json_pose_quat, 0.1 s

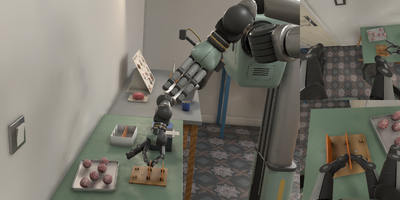R 421 40 49, 23 65 -72, 97 -21 12, 0, tips 0 -9 144, 23 98 134, 0 5 146, -23 98 134. L 379 437 495, 60 -5 -80, -22 -97 -11, 126, tips 0 76 145, 23 -74 147, 0 -74 147, -23 -74 147. Base. Camera 492 1367 754, -4 -95 -31, -100 3 5
{"right": {"position": [0.421, 0.040, 0.049], "rotation": [0.186, -0.710, -0.599, -0.321], "gripper": 0.000, "thumb": [0.000, -0.009, 0.144], "index": [0.023, 0.098, 0.134], "middle": [0.000, 0.005, 0.146], "ring": [-0.023, 0.098, 0.134]}, "left": {"position": [0.379, 0.437, 0.495], "rotation": [0.016, -0.941, 0.121, -0.317], "gripper": 0.126, "thumb": [0.000, 0.076, 0.145], "index": [0.023, -0.074, 0.147], "middle": [0.000, -0.074, 0.147], "ring": [-0.023, -0.074, 0.147]}, "base": [0.000, 0.000, 0.000]}

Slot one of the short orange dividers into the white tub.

{"right": {"position": [0.422, 0.039, 0.068], "thumb": [0.000, 0.019, 0.124], "index": [0.023, 0.091, 0.139], "middle": [0.000, -0.038, 0.110], "ring": [-0.023, 0.091, 0.139]}}
